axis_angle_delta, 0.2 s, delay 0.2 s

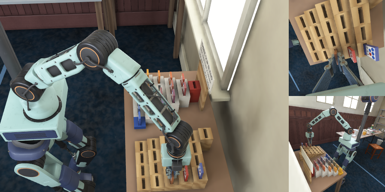R 524 -260 99, 0 0 -100, 100 0 0, 8. Base. Camera 383 -730 1153, 4 63 -78, 100 -7 0

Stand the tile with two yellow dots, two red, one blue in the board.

position: 0.0 1.4 5.5; gripper: 0.0
base: 0.0 0.0 0.0
